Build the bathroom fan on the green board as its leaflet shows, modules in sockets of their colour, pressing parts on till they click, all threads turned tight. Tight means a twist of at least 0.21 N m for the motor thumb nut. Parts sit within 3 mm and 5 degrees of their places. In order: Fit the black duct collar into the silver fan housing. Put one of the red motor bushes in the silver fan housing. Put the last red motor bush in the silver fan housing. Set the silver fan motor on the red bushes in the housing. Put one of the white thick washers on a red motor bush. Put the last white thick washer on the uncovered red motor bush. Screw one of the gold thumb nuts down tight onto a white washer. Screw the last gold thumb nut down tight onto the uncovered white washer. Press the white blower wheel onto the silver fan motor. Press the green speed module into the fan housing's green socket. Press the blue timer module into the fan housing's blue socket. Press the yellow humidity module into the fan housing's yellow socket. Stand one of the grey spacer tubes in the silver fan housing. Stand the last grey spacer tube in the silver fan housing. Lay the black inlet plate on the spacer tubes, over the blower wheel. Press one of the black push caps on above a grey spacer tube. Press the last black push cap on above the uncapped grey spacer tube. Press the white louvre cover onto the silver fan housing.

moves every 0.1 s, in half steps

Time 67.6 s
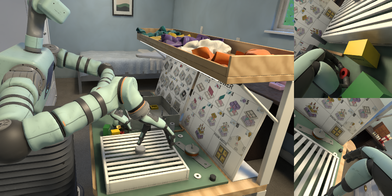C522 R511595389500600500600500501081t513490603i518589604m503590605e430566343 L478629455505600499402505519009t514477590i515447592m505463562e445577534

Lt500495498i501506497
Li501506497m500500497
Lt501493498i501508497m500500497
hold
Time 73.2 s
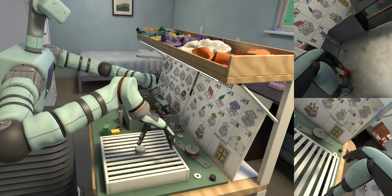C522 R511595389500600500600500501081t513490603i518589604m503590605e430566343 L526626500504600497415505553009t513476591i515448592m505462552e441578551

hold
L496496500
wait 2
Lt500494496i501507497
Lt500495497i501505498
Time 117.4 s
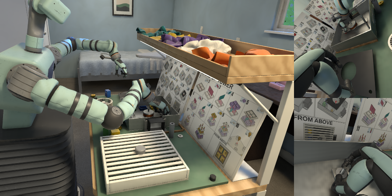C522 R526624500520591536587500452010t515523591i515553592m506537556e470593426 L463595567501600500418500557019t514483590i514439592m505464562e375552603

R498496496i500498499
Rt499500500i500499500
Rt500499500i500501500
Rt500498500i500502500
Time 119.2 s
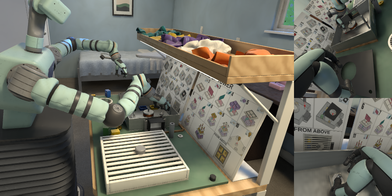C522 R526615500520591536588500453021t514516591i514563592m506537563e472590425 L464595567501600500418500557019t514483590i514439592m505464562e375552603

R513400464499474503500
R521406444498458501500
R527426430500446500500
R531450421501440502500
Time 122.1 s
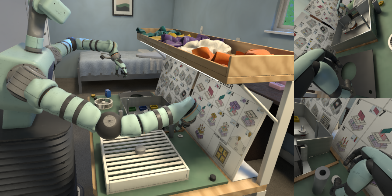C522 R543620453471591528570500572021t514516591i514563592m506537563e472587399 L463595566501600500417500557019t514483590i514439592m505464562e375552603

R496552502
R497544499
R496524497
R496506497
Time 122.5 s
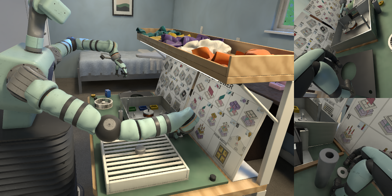C522 R543629454471591528569500572021t514516591i514563591m506537563e471590401 L464595566501600500418500557019t514483590i514439592m505464562e375552603

Rt499500500
hold
Rt500503500i500497500
Rt500505500i500495500
hold
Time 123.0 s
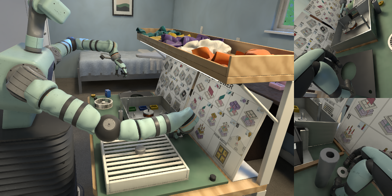C522 R543629454471591528570500572018t514518590i514561591m506537563e471590401 L463595566501600500417500557019t514483590i514439592m505464562e375552603

Ri500495500
Ri501496500
Rt500502500i501496500
Rt500503500i501496500
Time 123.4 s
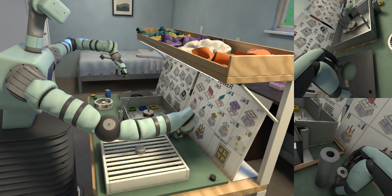C522 R543629453471591528570500572013t515520590i515555591m506537563e471590401 L463595566501600500418500557019t514483590i514439592m505464562e375552603

Rt500504500i500496500
Ri500496500
Rt499501500i500499500m500500499
Rt499503499i500497499m500500498
Rt500505498i501495497m500500497
Rm500500497
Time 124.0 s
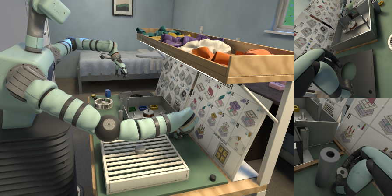C522 R543629453471591528570500572010t515523590i515553591m506537561e471590401 L463595566501600500418500557019t514483590i514439592m505464562e375552603

Rt500506498i501493497m500500497
Rm500500497
hold
Rm500500497
hold
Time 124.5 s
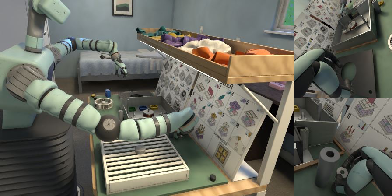C522 R543629453471591528570500572010t515523590i515554591m506537556e471590401 L463595566501600500418500557019t514483590i514439592m505464562e375552603

Re504488498
Rt499506498m500500498e507478492
Re508474489
Re509474491
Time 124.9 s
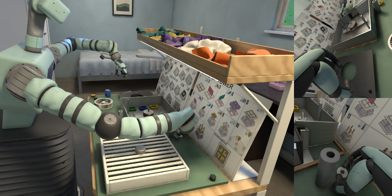C522 R543629454471591528570500572010t515523590i515554591m506537554e472586398 L463595566501600500417500557019t514483590i514439592m505464562e375552603

Rm500501499e510476493
hold
hold
hold
R499494498
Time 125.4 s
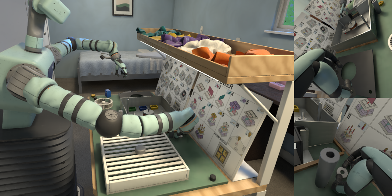C522 R543629454471591528570500572010t515523591i515554591m506538553e473583397 L463595566501600500417500557019t514483590i514439592m505464562e375552603

R498484496
R497460499t499505498i501494498
R496434500t500503499i501495499
R494406501t500502499i501496499m500500501
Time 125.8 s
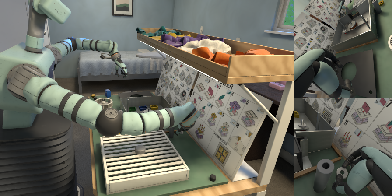C522 R543621454471591528570500572010t514523591i515553592m506538553e473580394 L464595566500600500418500557019t514483590i514439592m505464562e375551603

R488388504t500503498m500499502e510446484
R468390517i501495498
R447402532t500504498i501494497m499500500
R426424548t500505498m500501499
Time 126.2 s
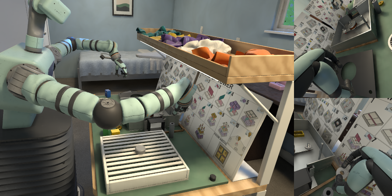C522 R537599458471592528570500572009t514523591i515553592m505537555e474570387 L464595566501600500418500557019t514483590i514439592m505464562e375552603

R411450558i501493497
R402472562t501506497m500500499
R398486564
R396498565m500500499
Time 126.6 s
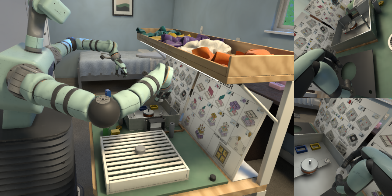C522 R517592471472592528570500571010t515523591i515553592m505538553e472566382 L463595566500600500418500557019t514483590i514439592m505464562e375552603

R399510566
R403528564
R409546559
R426568545
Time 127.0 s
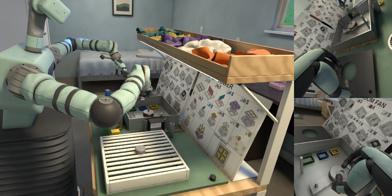C522 R496598486471592528570500572010t515523591i515553592m505538553e473569385 L463595566501600500418500557019t514483590i514439592m505464562e375552603

R447584532
R469580518t500505498i501494497
R487562505t499503498i500496498
R495532498t499502498m500500502
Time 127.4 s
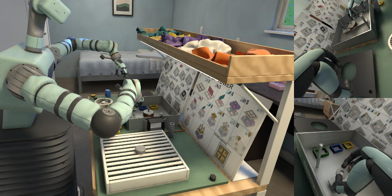C522 R489615491471591528570501572010t515523591i515553592m505538553e472579388 L464595566501600500418500557019t514483590i514439592m505464562e375552603

R496508497m500499502
Rt500502499m500499502
R499498498m500500502
hold
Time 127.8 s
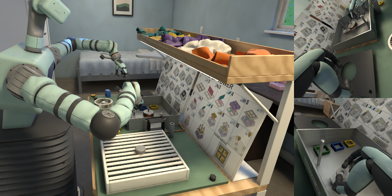C522 R488617491471591528570500572010t515523591i515553592m505537555e471580388 L463595566501600500418500557019t514483590i514439592m505464562e375552603

hold
hold
R501498497
hold
hold
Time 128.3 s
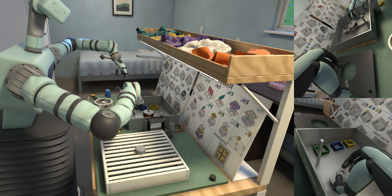C522 R489617490471591528570500572010t515523591i515553592m505538556e471580388 L464595566501600500418500557019t514483590i514439592m505464562e375552603

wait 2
R498498496
R498502496
R499506498
R497506499
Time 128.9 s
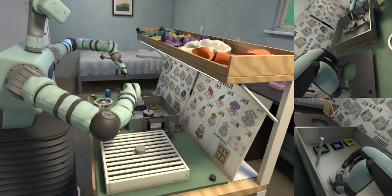C522 R489618490471591528570500572010t515523591i515553592m505538556e471581388 L463595566501600500417500557019t514483590i514439592m505464562e375552603

R497506499
R497508499
R499508498
R499508498
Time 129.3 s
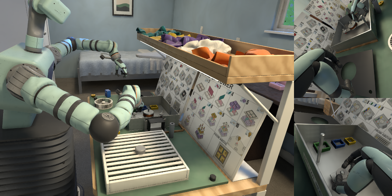C522 R489620490471591528570500572010t515523591i515553592m505538556e471582388 L464595566501600500418500557019t514483590i514439592m505464562e375552603

R497508499
R497508499
R499506498
R499506498
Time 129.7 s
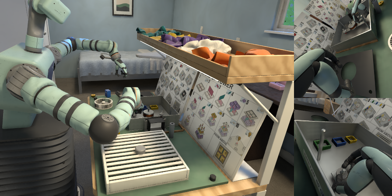C522 R489623490471591528570500572010t515523591i515553592m505538556e470584388 L464595566501600500418500557019t514483590i514439592m505464562e375552603

R498508496
R498506496
hold
hold
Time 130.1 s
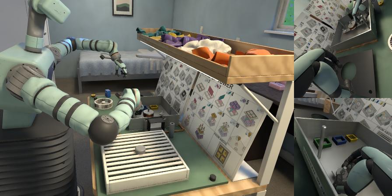C522 R489624490471591528570500572010t515523591i515553592m505538556e470585388 L463595566501600500418500557019t514483590i514439592m505464562e375552603

Ri501497499
Rt500501500i500499500
Rt500499500i500501500
R497496499t500498500
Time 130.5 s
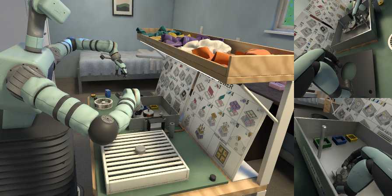C522 R489624490471591528570501572011t515523591i515554592m505538556e470585388 L464595566501600500418500557019t514483590i514439592m505464562e375552603

Rt500497500i500502500
Rt500497500i500503500
Rt499495500i499507500m500499503
Rt499497500m500499504
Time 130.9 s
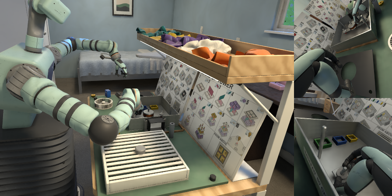C522 R489624490471591528570500572016t515519591i514558592m505537557e470585388 L464595566501600500418500557019t514483590i514439592m505464562e375552603

Rm500500504
Rm500500503
Rm500500503
R499496498
hold
R499494498
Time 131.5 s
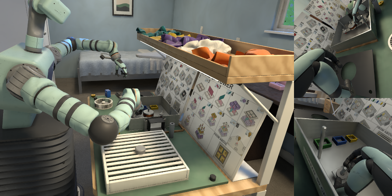C522 R489624490471591528570500572019t514517591i514561592m505537562e470585388 L464595566501600500418500557019t514483590i514439592m505464562e375552603

R499490498
R499472498
R497448499500498500500
R495426496499494498500
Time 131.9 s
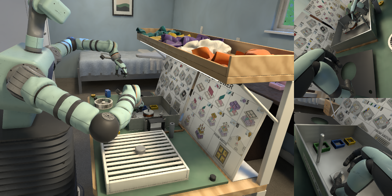C522 R489618490471591528569500572019t514517591i514561592m505537562e471581388 L464595566501600500418500557019t514483590i514439592m505464562e375552603

R494412492498488496500
R489420483497474495500
R485438476494460492500
R486462478494462492500
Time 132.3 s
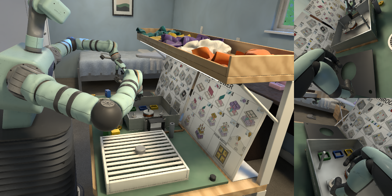C522 R487602487471594520555500584019t514517591i514562592m505537563e473570386 L463595566501600500418500557019t514483590i514439592m505464562e375552603

R489480483497470495500
R494492488499482498500
R497496495
hold
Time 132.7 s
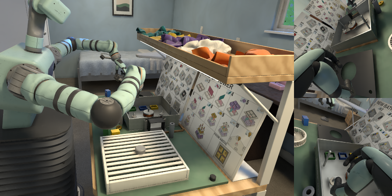C522 R485600485471595514542500591019t514517591i514562592m505537563e473569386 L464595566501600500418500557019t514483590i514439592m505464562e375552603

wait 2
Rt500499503i500503504m500500503
Rt500492510i500511511m499504519
Rt501481513i502521512m498524537
Rt501477509i503523507m498544537
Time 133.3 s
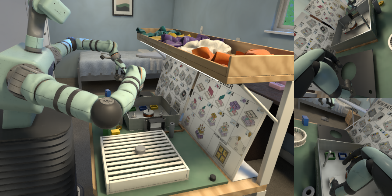C522 R485600485470594514542500591036t514509601i514574603m504541583e473569386 L464595566501600500417500557019t514483590i514439592m505464562e375552603

Rt499481503i504514501m499544522
Ri503506499m500532506
Rt498495499m500516500
hold
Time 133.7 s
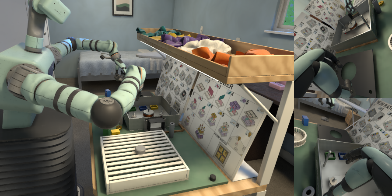C522 R485600485470594514542500591081t513490604i518589604m503587605e473569386 L464595566501600500417500557019t514483590i514439592m505464562e375552603

hold
R494478492498490496500t500502501i500493502m500497500
R490460485496476493500t500508501i500487501m500491500
R484466474497460490500t500512501i500485501m500488500
